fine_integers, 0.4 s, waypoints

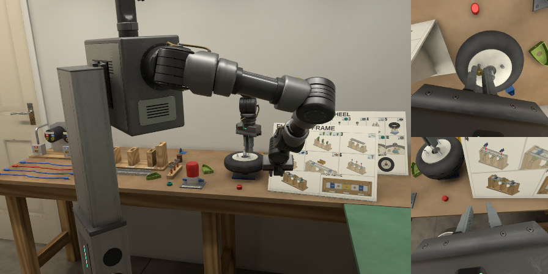R 552 -132 916, 46 54 -71, 76 -64 0, 30. L 621 120 937, 0 0 -100, -24 97 0, 13. Base. Camera -381 -1099 1444, 51 81 -27, 84 -55 -5
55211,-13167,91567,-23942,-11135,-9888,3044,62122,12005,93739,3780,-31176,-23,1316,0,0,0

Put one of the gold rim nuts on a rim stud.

55238,-13175,91558,-23939,-11133,-9885,3044,62209,11855,92165,3779,-31174,-25,2,0,2,1
